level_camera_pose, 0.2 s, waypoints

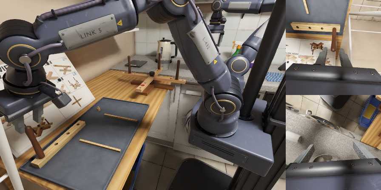R 454 145 999, 0 100 0, -99 0 -15, 110. L -303 238 298, -41 90 15, -34 0 -94, 34. Base. Camera 401, 0 46 89, 100 1 0
R613536500500600500401500485110 L424559324459590515466500406034 B500500500

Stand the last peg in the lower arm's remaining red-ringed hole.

L424560324
